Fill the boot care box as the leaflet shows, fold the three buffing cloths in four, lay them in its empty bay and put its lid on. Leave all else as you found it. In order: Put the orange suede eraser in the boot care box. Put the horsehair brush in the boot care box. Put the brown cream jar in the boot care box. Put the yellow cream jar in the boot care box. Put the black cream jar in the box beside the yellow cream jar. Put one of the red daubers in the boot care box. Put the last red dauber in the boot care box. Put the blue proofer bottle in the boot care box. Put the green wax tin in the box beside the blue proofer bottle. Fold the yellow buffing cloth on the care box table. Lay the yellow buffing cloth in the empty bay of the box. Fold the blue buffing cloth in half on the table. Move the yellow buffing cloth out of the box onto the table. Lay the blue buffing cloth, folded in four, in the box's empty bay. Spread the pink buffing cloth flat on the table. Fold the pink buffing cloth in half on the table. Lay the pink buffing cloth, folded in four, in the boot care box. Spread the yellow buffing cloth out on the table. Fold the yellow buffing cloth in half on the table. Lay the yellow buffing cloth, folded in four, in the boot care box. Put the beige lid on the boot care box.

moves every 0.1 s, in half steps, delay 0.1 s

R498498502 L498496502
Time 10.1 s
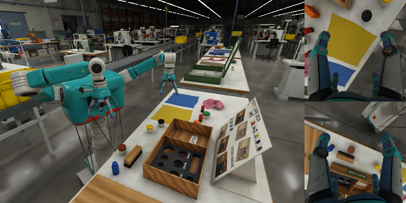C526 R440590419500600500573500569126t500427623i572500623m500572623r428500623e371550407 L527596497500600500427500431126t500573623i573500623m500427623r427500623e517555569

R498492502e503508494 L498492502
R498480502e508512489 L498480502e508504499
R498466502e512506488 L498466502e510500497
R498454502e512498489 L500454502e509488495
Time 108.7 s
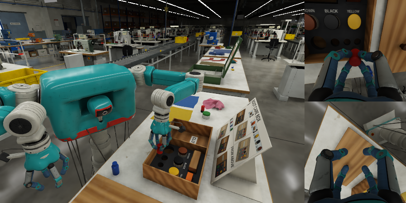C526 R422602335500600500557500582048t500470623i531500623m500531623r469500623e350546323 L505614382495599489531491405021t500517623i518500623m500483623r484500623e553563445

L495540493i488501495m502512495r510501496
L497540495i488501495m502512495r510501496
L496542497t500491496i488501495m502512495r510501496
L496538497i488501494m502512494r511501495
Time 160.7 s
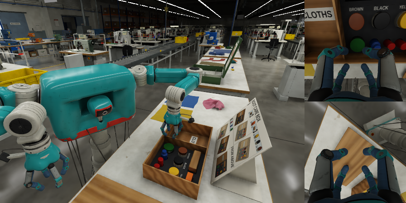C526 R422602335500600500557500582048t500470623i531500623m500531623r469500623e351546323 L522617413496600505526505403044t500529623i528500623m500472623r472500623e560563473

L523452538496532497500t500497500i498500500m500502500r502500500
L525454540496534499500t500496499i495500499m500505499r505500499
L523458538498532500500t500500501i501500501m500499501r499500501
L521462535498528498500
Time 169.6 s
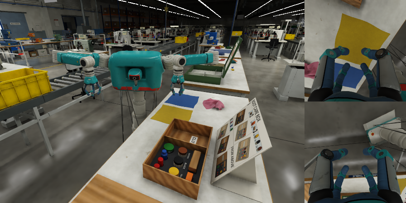C526 R400602502500600500597500526048t500470623i531500623m500531623r469500623e337546542 L543600500500600500423500436040t500527623i526500623m500473623r473500623e605549533

B506516569
R500498500 B507518575
L502498500 B508520575
B509522573
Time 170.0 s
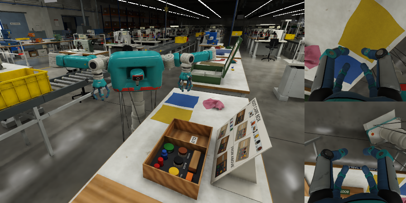C526 R420602485500600500588500547048t500470623i531500623m500531623r469500623e349546510 L560600517500600500440500420040t500527623i526500623m500473623r473500623e612549562

R500498500 B510525572
B510527567
B509529565
B508531563
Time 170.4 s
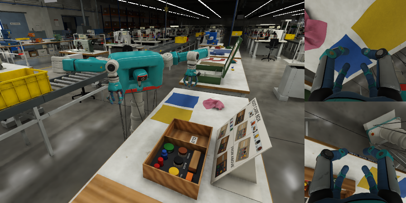C526 R447602471500600500572500569048t500470623i531500623m500531623r469500623e372546477 L574600539500600500464500407040t500527623i526500623m500473623r473500623e612549597

B508534561
B508536560
L502498500 B507538559
B506540557
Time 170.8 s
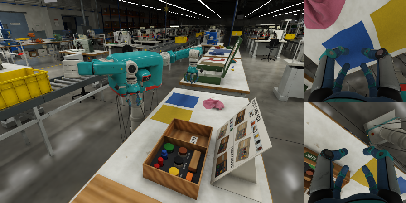C526 R478602464500600500551500586048t500470623i531500623m500531623r469500623e408546446 L582600563500600500490500401040t500527623i526500623m500473623r473500623e601549633

B506543552
B506545549
R500498500 B505547546
B503549541
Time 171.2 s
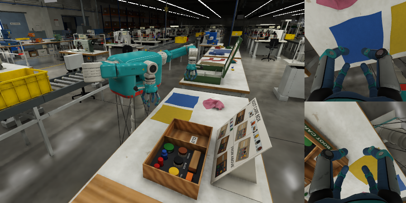C526 R503602464500600500532500595048t500470623i531500623m500531623r469500623e438546432 L584600583500600500511500401040t500527623i526500623m500473623r473500623e588549655

B503551535
B502553530
B501555525
L500498500 B501556520
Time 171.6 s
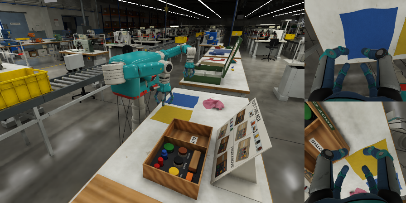C526 R521602467500600500517500599048t500470623i531500623m500531623r469500623e462546425 L582600597500600500526500404040t500527623i526500623m500473623r473500623e575549669

B500558511
B498559506
B498560501
R494496501 B497561504
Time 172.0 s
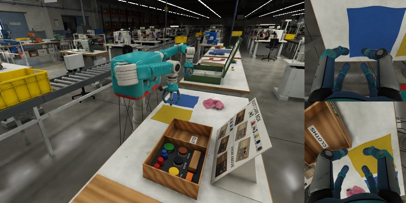C526 R528603468500600500512500599048t500470623i531500623m500531623r469500623e471546424 L583600601499600500531500405040t500527623i526500623m500473623r473500623e571549673

B496561499
hold
hold
hold
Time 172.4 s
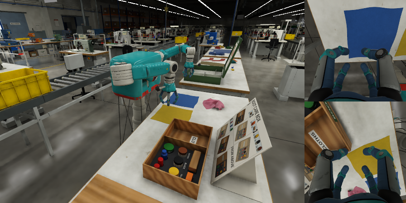C526 R525602467500600500514500599048t500470623i531500623m500531623r469500623e466546424 L582600599500600500529500404040t500527623i526500623m500473623r473500623e574549670

hold
hold
hold
L496496499
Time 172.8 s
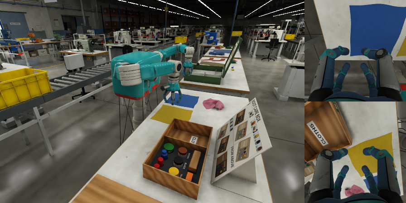C526 R528603468500600500512500599048t500470623i531500623m500531623r469500623e470546424 L583600601499600500531500405040t500527623i526500623m500473623r473500623e571549673

hold
hold
hold
R498500500 L502500498 B500501487
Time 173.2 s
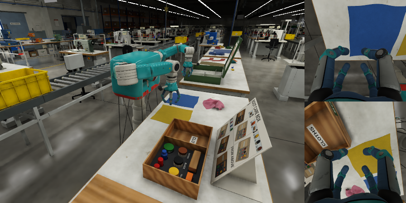C526 R530602471501600500509500600048t500470623i531500623m500531623r469500623e475546424 L581600605500600500534500406040t500527623i526500623m500473623r473500623e568549676

R491500493500504500500e488496496 L504500488500504500500e511502491
R483498492e484490496 L502498484e514498486
R496498499e498488498 L498498498e505488497
R507498507500498500500e512488502 L494498511500498500500e495480507
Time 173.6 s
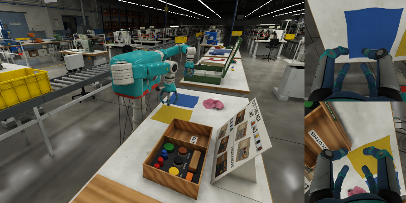C526 R524603468500600500515500599048t500470623i531500623m500531623r469500623e467544424 L583600598499600500528500404040t500527623i526500623m500473623r473500623e574548670

R507498505e514484502 L494498511e492474511
R504500501500498500500e508482501 L495500505500498500500e497476506
Re506480501 Le500476502
R500500502e506484499 L497500504e502480500
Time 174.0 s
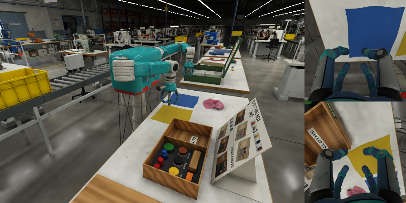C526 R525603468500600500513500599048t500470623i531500623m500531623r469500623e468540424 L582600600499600500530500404040t500527623i526500623m500473623r473500623e573543672

Re506482499 Le502478500
Re504480501 Le502478500
Re504482501 Le502482498
R498496502e504486501 L500496500e502486498
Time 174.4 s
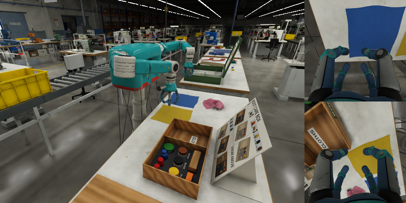C526 R525603468500600500513500599048t500470623i531500623m500531623r469500623e469536424 L582600600499600500530500404040t500527623i526500623m500473623r473500623e574538672

Re502488500 Le502488498
Re502494500 L498496502e500492500
R500496500 L498496502
hold
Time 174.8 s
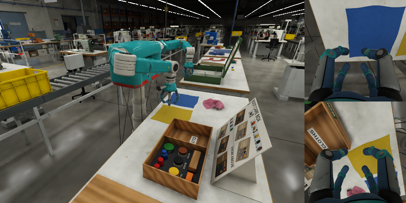C526 R526602468500600500513500599048t500470623i531500623m500531623r469500623e470535424 L582600600499600500530500405040t500527623i526500623m500473623r473500623e574536672

hold
hold
R502498502500504500500t500506500i495500500m500495500r506500500 L499498494t500498500i499500500m500502500r501500500
R506500503500508500500 L498502484t500495498i493500498m500507498r507500498
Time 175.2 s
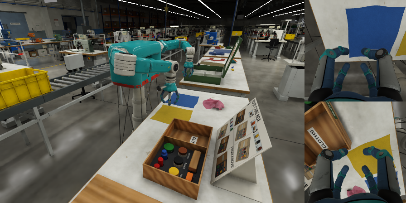C526 R526602468500600500514500599047t500471623i530500623m500531623r470500623e470535424 L582600599500600500530500405040t500526623i526500623m500473623r473500623e574537671

R512502504500512500500i495500500m500495500 L496506469t500498500i498500500m500502500r502500500
R517504506500516500500t500503499i496500499m500496499r504500499 L496508459
R523504509500522500500t500500499i498500500m500498500r501500500 L494512445
R527506510500528500500 L493516434
